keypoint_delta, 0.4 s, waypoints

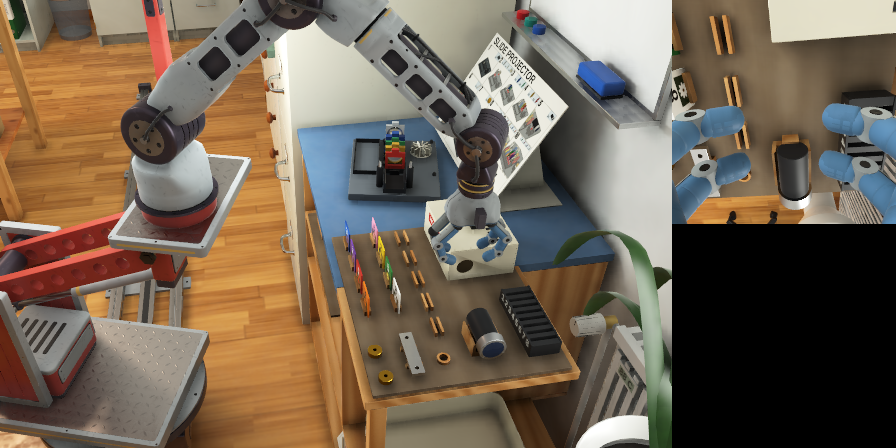R 233 797 942, 0 100 1, 99 0 12, 49, tips 18 -33 132, 18 33 132, -18 32 132, -18 -32 132. Base. Camera 924, -1 61 79, 100 1 0

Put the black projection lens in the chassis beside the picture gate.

R521524401499501494507499502t500500500i500500500m500500500r500500500 B500500500
